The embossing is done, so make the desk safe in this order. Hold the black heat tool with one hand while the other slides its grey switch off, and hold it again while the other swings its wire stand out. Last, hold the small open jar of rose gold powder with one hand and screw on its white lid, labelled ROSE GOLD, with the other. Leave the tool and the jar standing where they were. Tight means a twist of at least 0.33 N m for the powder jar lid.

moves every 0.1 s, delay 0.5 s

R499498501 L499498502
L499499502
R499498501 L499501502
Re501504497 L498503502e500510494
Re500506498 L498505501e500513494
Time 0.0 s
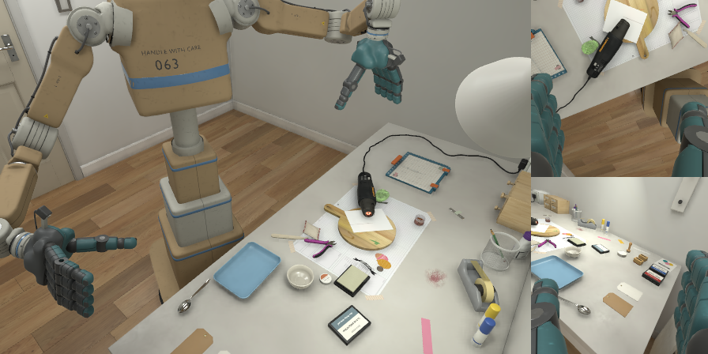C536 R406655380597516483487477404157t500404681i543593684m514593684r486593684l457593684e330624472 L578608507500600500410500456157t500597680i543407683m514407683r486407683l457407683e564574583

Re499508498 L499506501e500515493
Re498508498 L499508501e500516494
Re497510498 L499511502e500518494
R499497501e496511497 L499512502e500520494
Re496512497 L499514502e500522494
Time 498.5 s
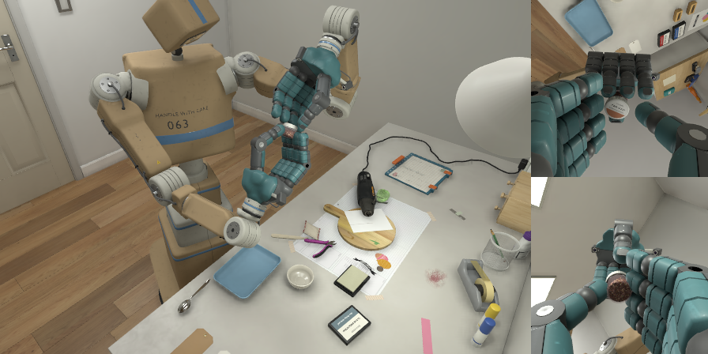C536 R510608443542428555580558516021t500473679i543519684m514519684r486519684l457519684e422662465 L518596449458572445550468419040t500534681i543469684m514469684r486469684l457469684e559619526

hold
hold
L499499501500500500500
hold
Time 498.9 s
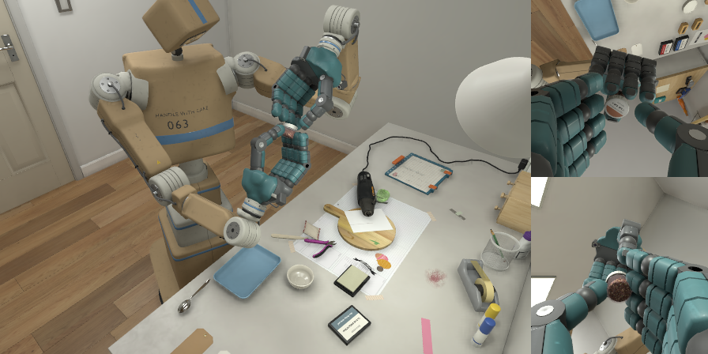C536 R510608443542428555580558516021t500473679i543519684m514519684r486519684l457519684e422662465 L518596449457572446563481425039t500534681i543469684m514469684r486469684l457469684e559618526

R498498502 Lt500498500i500501500m500501500l500501500
R498498502499500501500 L498498502499501498500t500491497i500504499m500504499r500504499l500504499
R498499503497500502500 L498499504499503497500t500497499i500501500m500501500r500501500l500501500
R498499503496500502500 L497500505499504496500t500490497i500504499m500504499r500504499l500504499
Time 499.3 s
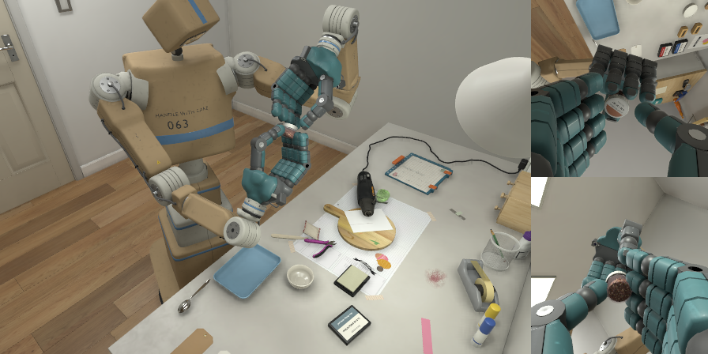C536 R510608443542428555580558516021t500473679i543519684m514519684r486519684l457519684e422662465 L518596449458572445565482426039t500534681i543469684m514469684r486469684l457469684e559618526

R498499503496500502500 L498501506499504495500t500501501i500501500m500501500r500501500l500501500
R498499503496499503500 L498501506499504494500t500497500i500502500m500502500r500502500l500502500
R498498503496499503500 L498500505499504495500t500504502i500500501m500500501r500500501l500500501
R498498502496500502500 L497499504499503496500t500503501
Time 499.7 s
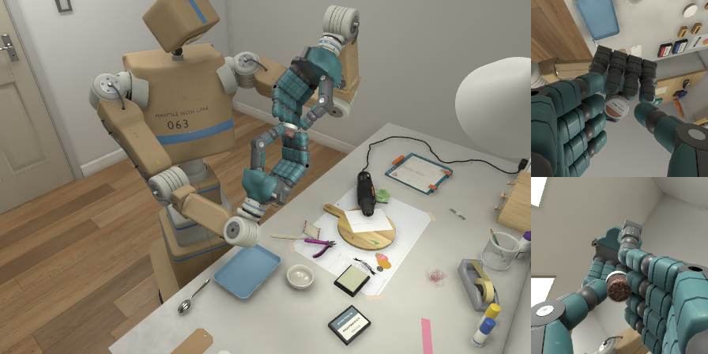C536 R511608443543428555579559516021t500473679i543519684m514519684r486519684l457519684e422662465 L518596449458573445565482426036t500532680i543470683m514470683r486470683l457470683e559618526

hold
R498498502 L498499502500501499500
hold
hold
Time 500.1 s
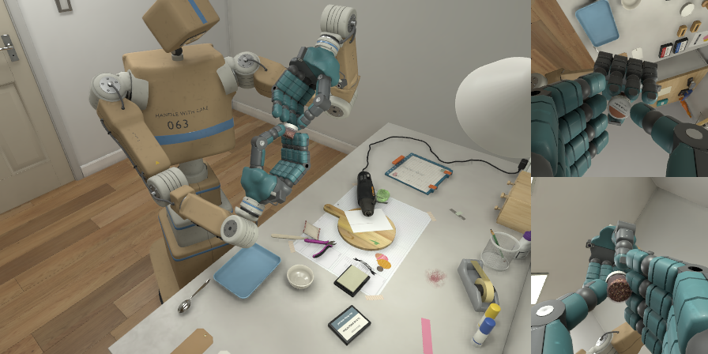C536 R511608444545433559577563512021t500473679i543519684m514519684r486519684l457519684e421661463 L518598451460575447559476423030t500528679i543473683m514473683r486473683l457473683e559618526

hold
L498498499
L497498498
L497499497
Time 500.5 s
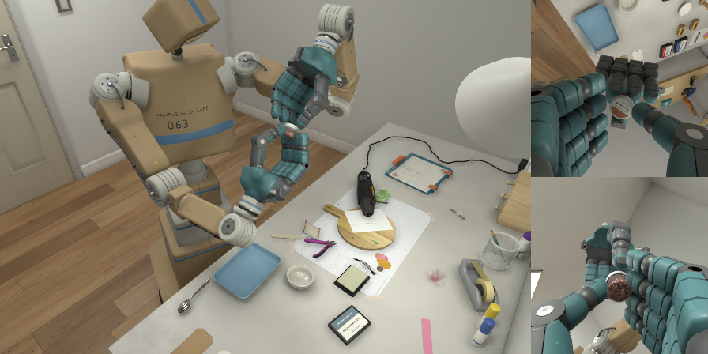C536 R511608444546436561576565510021t500473679i543519684m514519684r486519684l457519684e421661462 L518598452461576447555473421032t500530680i543472684m514472684r486472684l457472684e559618526

L497500497
L497501498
L496501498
hold
L498499501
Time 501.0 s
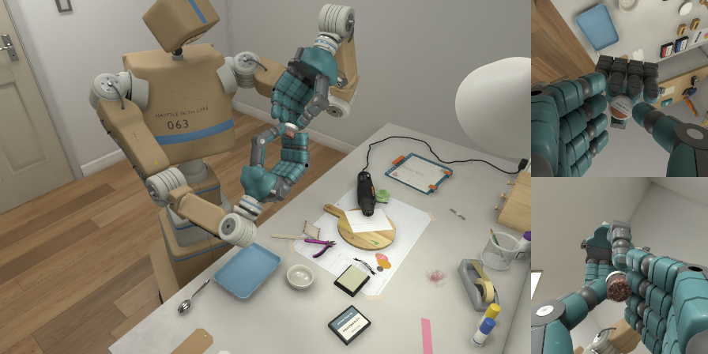C536 R511608444546436561576565510021t500473679i543519684m514519684r486519684l457519684e421661462 L517598452461576448555473421032t500530680i543472684m514472684r486472684l457472684e559618525

hold
hold
L498499500t500498500i500504500m500504500r500504500l500504500
Lt500495500i500506500m500506500r500506500l500506500
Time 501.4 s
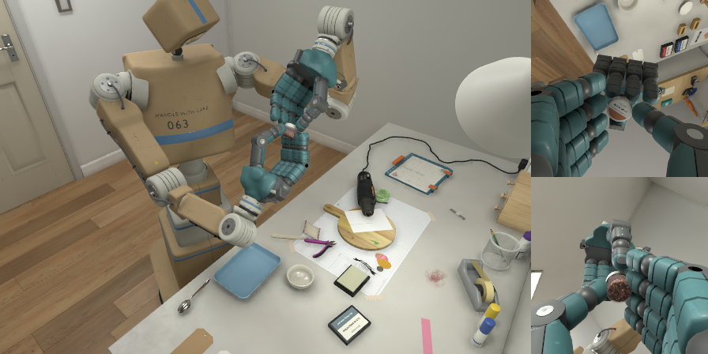C536 R511608444546436561576565510021t500473679i543519684m514519684r486519684l457519684e421661462 L517599450461576448555473421032t500530680i543472684m514472684r486472684l457472684e558619524

L498499500i500506500m500506500r500506500l500506500
Lt500501501i500506500m500506500r500501500l500506500
Lt500502500i500506500m500506500l500506500
Li500507499m500507499l500507499
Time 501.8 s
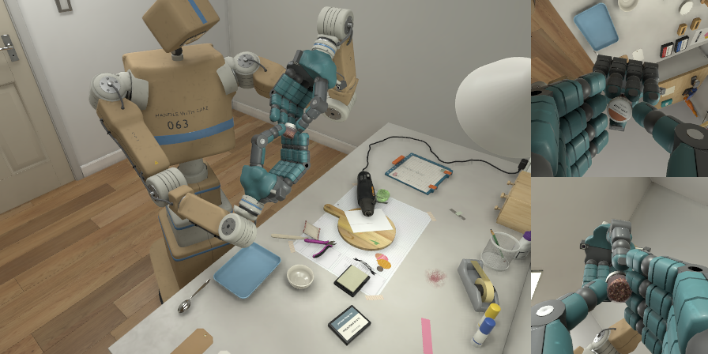C536 R511608444546436561576565510021t500473679i543519684m514519684r486519684l457519684e421661462 L517599450461576448555473421033t500531680i543472684m514472684r486472684l457472684e558619524

Rt500521493i500489496m500489496r500489496l500489496 L498499500i500507499m500507499l500507499
Rt500524491i500488495m500488495r500488495l500488495 Li500507499m500502499l500507499
Rt500526490i500487495m500487495r500487495l500487495
Li500507499
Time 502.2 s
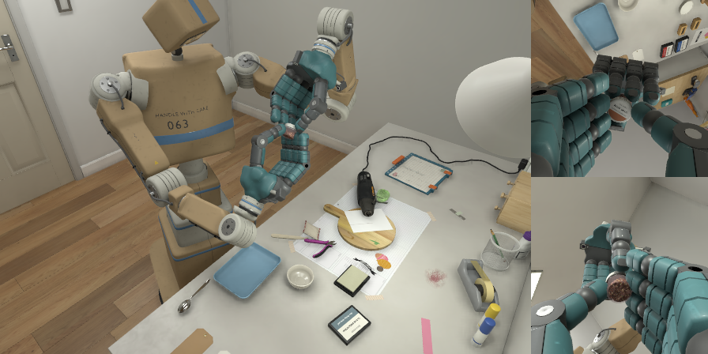C536 R511609444546436561576565510020t500473679i543519684m514519684r486519684l457519684e421661462 L516599450461576448555473421027t500529681i543477684m514477684r486477684l457477684e558620524

hold
hold
hold
L498499499498503497500t500494499i500504499m500504499r500504499l500504499
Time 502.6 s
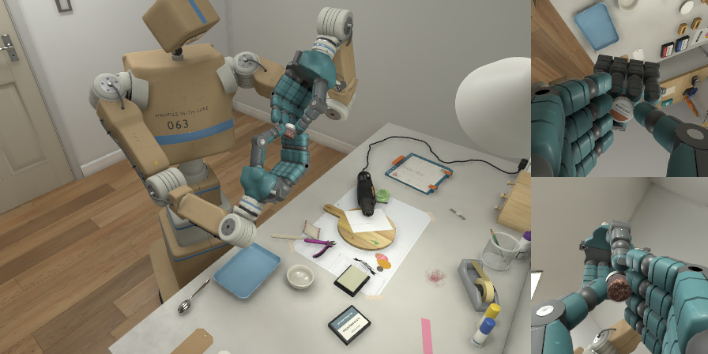C536 R511609444547436561575565510020t500473679i543519684m514519684r486519684l457519684e421661462 L516600450461576448555473421027t500532681i543480684m514480684r486480684l457480684e558620524

L498499499496506494500t500483494i500508497m500508497r500508497l500508497
L498499499t500474490i500512496m500512496r500512496l500512496
Lt500472489i500513495m500513495r500513495l500513495
Lt500475490m500513495r500513495
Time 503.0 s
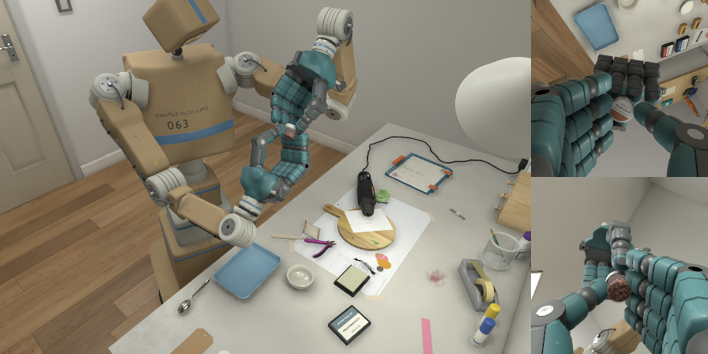C536 R511609444547436561575565510020t500473679i543518684m514519684r486518684l457518684e421661462 L516600450461576448555473421027t500532681i543480684m514480684r486480684l457480684e558620524

Lt500483494i500509497m500509497r500509497l500509497
Lt500486495
hold
Lt500485494
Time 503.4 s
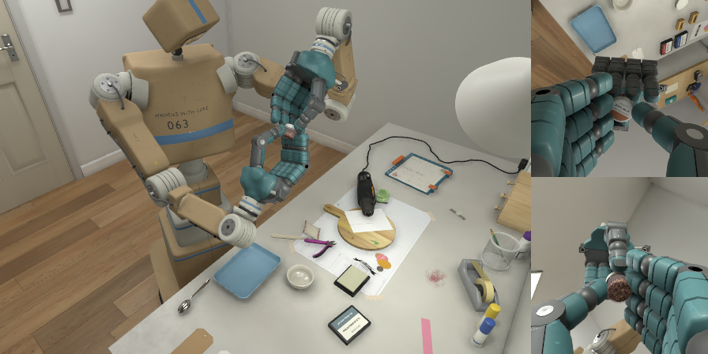C536 R511609443547436561575565510020t500473679i543518684m514519684r486518684l457518684e421661462 L516600450462576447549468419022t500529680i543481684m514481684r486481684l457481684e557620523

Lt500484494i500508497m500508497r500508497l500508497
hold
Lt500483493i500509497m500509497r500509497l500509497
R500493506 L497502498
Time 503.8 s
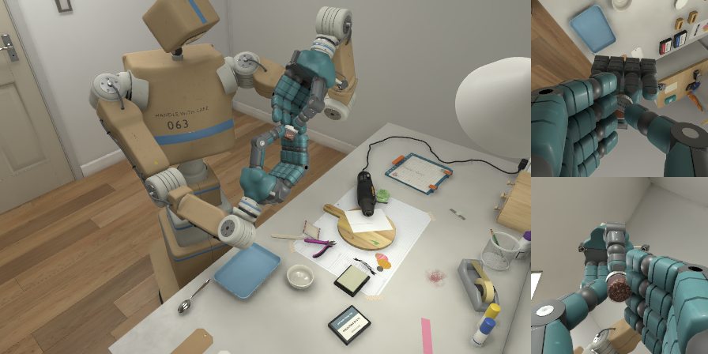C536 R511609443547436561575565510020t500473679i543518684m514519684r486519684l457518684e421661462 L516599450462576447549468419008t500520677i543486682m514486682r486486682l457486682e558620523

L497503497
R500492506
hold
hold
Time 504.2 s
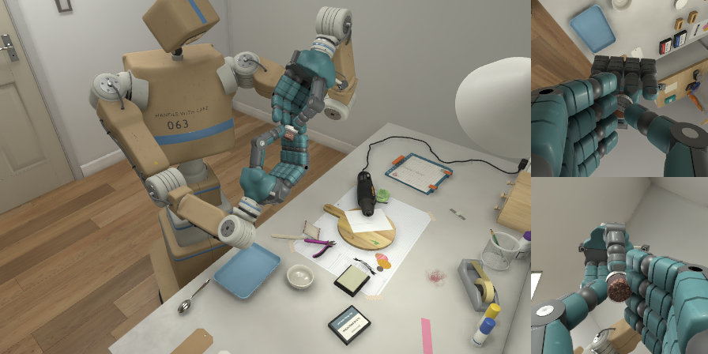C536 R511609443547436561575565510020t500473679i543518684m514519684r486519684l457518684e421661462 L516599450462576447549468419008t500520677i543486682m514486682r486486682l457486682e558620524

hold
L496503498498504497500
L496503498497507494500
L496503498498505495500
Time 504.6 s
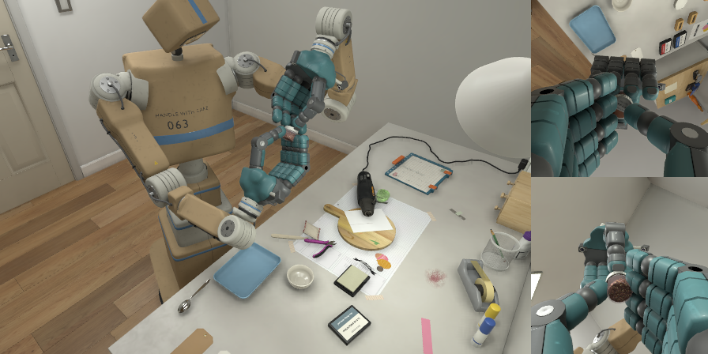C536 R511609443547436561575565510020t500473679i543519684m514519684r486519684l457518684e421661462 L516599450462576447549468419008t500520677i543486683m514486683r486486683l457486683e557620523

L496503498499502498500
hold
L497503498
hold
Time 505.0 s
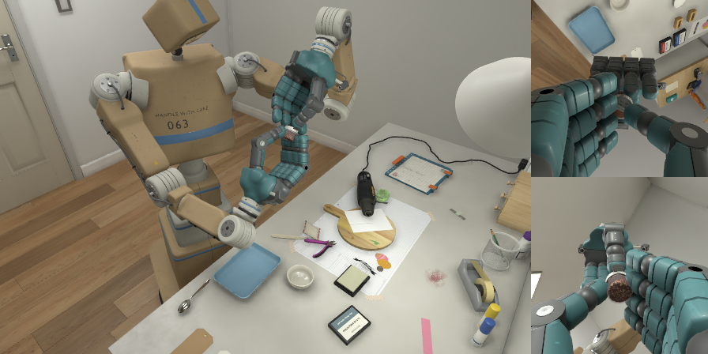C536 R511609443547436561575565510020t500473679i543518684m514519684r486519684l457518684e421661462 L516599450463576447545465418007t500519677i543486683m514486683r486486683l457486683e557620523

hold
L496503498498504496500
L496503498497506494500
L496503498498505495500
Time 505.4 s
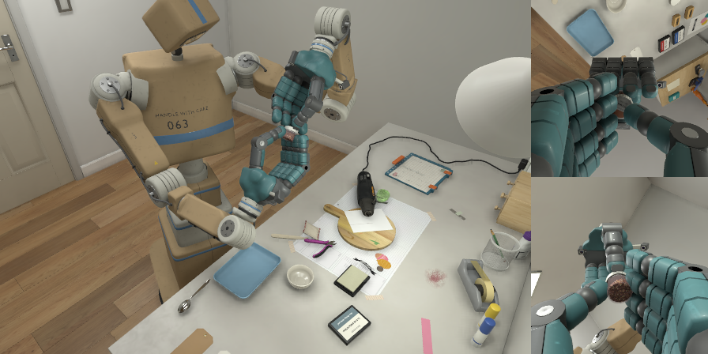C536 R511609443547436561576565509020t500473679i543519684m514519684r486519684l457518684e421661462 L516599450463576447543463418007t500519676i543486683m514486683r486486683l457486682e557620523

L496503498499503498500
hold
hold
hold
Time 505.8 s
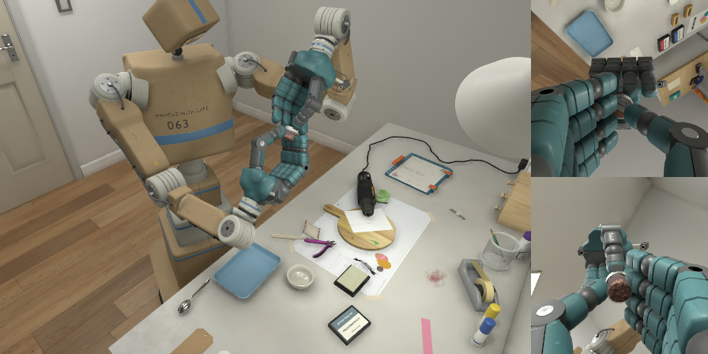C536 R511609443547436561576565509020t500473679i543519684m514519684r486519684l457519684e421661462 L516599450464576446539460417007t500519677i543486683m514486683r486486683l457486683e557620523

hold
hold
L497502498501499501500
L497502498502497502500
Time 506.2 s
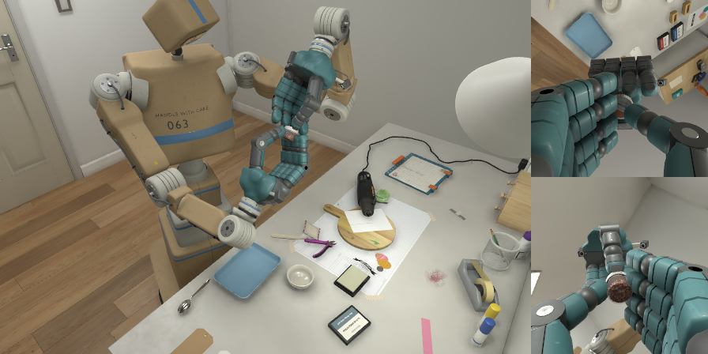C536 R511609443547436561576564509020t500473679i543519684m514519684r486519684l457519684e421661462 L516599450464576447537459417007t500519677i543486683m514486683r486486683l457486683e557620523

L497503498501498502500
hold
hold
hold
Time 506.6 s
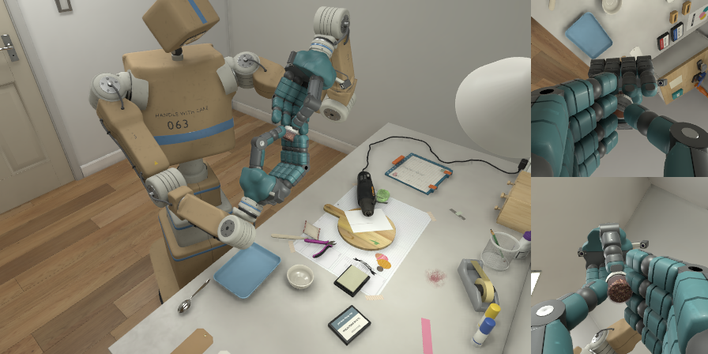C536 R511609443547436561576564509020t500473679i543519684m514519684r486519684l457519684e421661462 L516599450464576447537459417007t500519677i543486683m514486683r486486683l457486683e557620523

hold
hold
L496503498501499501500
L497503498502497502500
